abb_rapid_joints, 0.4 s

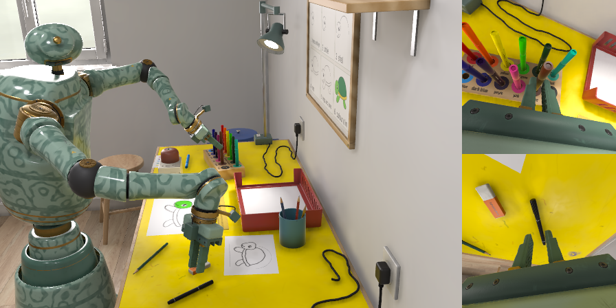R joints 79 56 -73 64 112 -118 11, 521 -510 74, -21 -15 -97, 58 -82 0, 23. L joints 108 46 -120 112 55 -75 122, 605 259 123, 69 15 -71, 22 -98 0, 11. Torso joints 249. Base. Camera 578 -1602 769, 4 94 -35, 100 -6 -4
T_ROB_R: MoveAbsJ [78.7,55.9,-72.7,64.1,112.2,-118.1,11.4], vmax, fine, tool0;
T_ROB_R: g_MoveTo 23.2;
T_ROB_L: MoveAbsJ [108.1,46.3,-120.5,111.6,55.2,-75.4,122.2], vmax, fine, tool0;
T_ROB_L: g_MoveTo 11.2;
Set_torso [248.6];
Set_base [0.0,0.0,0.0];

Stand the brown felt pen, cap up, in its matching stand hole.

T_ROB_L: MoveAbsJ [105.0,45.5,-120.5,110.0,52.0,-74.5,123.4], vmax, fine, tool0;
T_ROB_L: g_MoveTo 0.2;
